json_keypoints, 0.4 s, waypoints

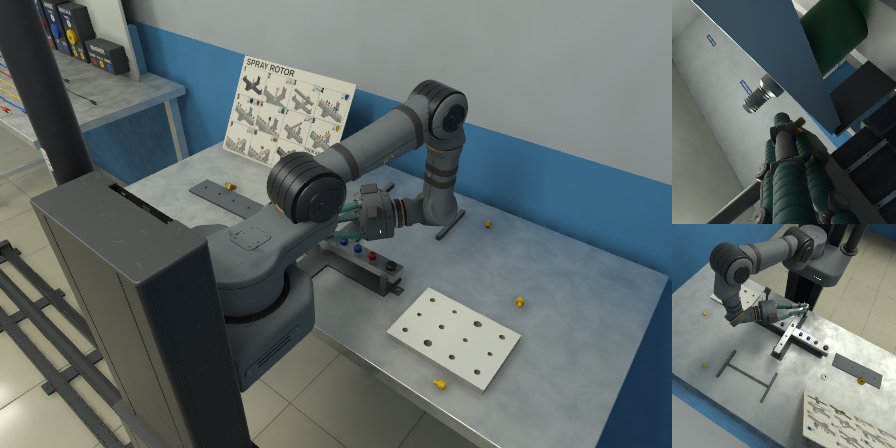R 310 117 133, -70 70 -10, 9 -5 -100, 18. Base. Camera -276 -479 777, 61 51 -61, 64 -77 -1
{"arm": {"points": [394.5, 32.2, 145.0, 308.5, 117.7, 152.5, 311.8, 115.8, 114.4]}, "base": [0.0, 0.0, 0.000]}

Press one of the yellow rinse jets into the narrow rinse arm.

{"arm": {"points": [387.3, 25.6, 138.4, 301.2, 110.3, 140.3, 303.9, 109.0, 111.9]}, "base": [0.0, -0.1, 0.000]}
